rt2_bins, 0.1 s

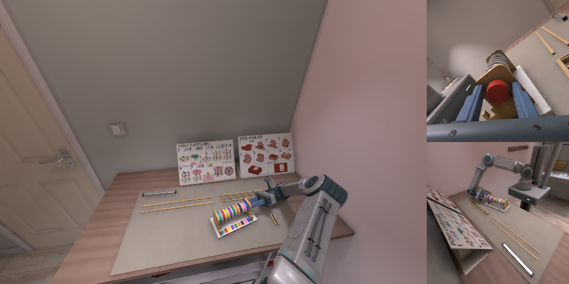R 455 -146 83, -22 97 0, 80 18 -57, 42. Base. Camera 13 134 739, 85 -16 -50, -18 -98 0

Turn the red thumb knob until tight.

0 128 128 128 137 90 126 157 128 128 128
